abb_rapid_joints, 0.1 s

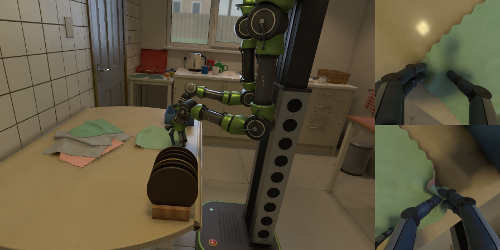R joints 5 -17 115 33 -74 124, 395 -191 813, 0 0 -100, -66 -75 0, 0, tips 0 0 144, 12 9 149, -12 15 143. L joints -31 -12 107 12 -56 161, 396 13 794, 1 -1 -100, 70 -72 1, 39, tips 0 26 145, 12 -30 147, -12 -30 146. Torso joints 656. Base. Camera 305 1119 1342, 3 -93 -36, -100 -6 6
T_ROB_R: MoveAbsJ [5.1,-17.2,114.7,32.7,-73.9,124.2], vmax, fine, tool0;
T_ROB_R: g_MoveTo 0.0;
T_ROB_R: Set_thumb [0.0,0.0,144.2];
T_ROB_R: Set_index [11.5,8.7,148.7];
T_ROB_R: Set_middle [-11.5,15.3,143.1];
T_ROB_L: MoveAbsJ [-30.5,-11.6,106.8,11.9,-56.0,161.4], vmax, fine, tool0;
T_ROB_L: g_MoveTo 39.0;
T_ROB_L: Set_thumb [0.0,26.5,145.5];
T_ROB_L: Set_index [11.5,-29.6,146.6];
T_ROB_L: Set_middle [-11.5,-29.7,146.4];
Set_torso [656.4];
Set_base [0.0,0.0,0.0];

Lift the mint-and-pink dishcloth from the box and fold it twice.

T_ROB_R: MoveAbsJ [5.1,-17.2,114.7,32.7,-74.0,124.2], vmax, fine, tool0;
T_ROB_R: Set_thumb [0.0,19.9,130.4];
T_ROB_R: Set_index [11.5,-16.9,136.3];
T_ROB_R: Set_middle [-11.5,12.3,141.9];
T_ROB_L: MoveAbsJ [-30.7,-11.0,105.8,11.9,-55.3,161.5], vmax, fine, tool0;
T_ROB_L: g_MoveTo 29.9;
T_ROB_L: Set_thumb [0.0,21.5,145.5];
T_ROB_L: Set_index [11.5,-24.6,146.6];
T_ROB_L: Set_middle [-11.5,-24.7,146.4];
Set_base [0.1,0.0,0.0];
